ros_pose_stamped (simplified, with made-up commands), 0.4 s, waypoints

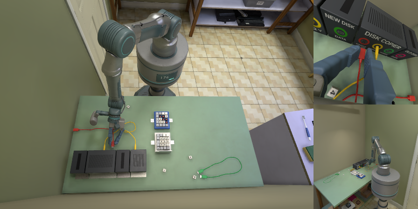R 506 -431 58, 70 -32 -64, -25 -95 19, 15. Base. Camera 762 -290 1039, -40 16 -90, 25 97 6
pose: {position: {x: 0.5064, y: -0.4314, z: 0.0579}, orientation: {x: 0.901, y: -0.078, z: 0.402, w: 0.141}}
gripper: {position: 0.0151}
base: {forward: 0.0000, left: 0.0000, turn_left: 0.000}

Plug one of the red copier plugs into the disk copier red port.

pose: {position: {x: 0.5115, y: -0.4318, z: 0.0574}, orientation: {x: 0.900, y: -0.084, z: 0.400, w: 0.148}}
gripper: {position: 0.0000}
base: {forward: 0.0001, left: 0.0000, turn_left: 0.000}
